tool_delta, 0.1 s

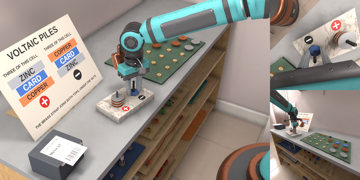R 1 731 1001, 0 100 0, -83 0 -55, 34. Camera 775, 0 59 81, 100 -1 0

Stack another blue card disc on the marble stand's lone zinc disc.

R500500499500500500524
